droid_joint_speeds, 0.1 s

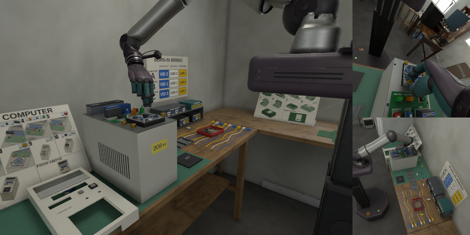R joints 1 61 26 74 1 77 -141, 492 171 294, 1 1 -100, -93 36 0, 7, tips 16 35 124, 24 56 126, 6 58 125, -10 42 56, -22 42 51. Torso joints 893. Base. Camera -26 614 422, 63 -73 -26, -76 -65 0

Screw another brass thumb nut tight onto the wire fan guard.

[-0.33, 0.06, 0.06, -0.05, -0.86, 0.30, -1.05, 1.00, 0.000, 0.000, 0.000, 0.000, 0.000, 0.000, 0.000, 0.000, 0.000, 0.000, 0.000, 0.000, 0.000, 0.000, 0.000, 0.000, 0.000, 0.000, 0.00]
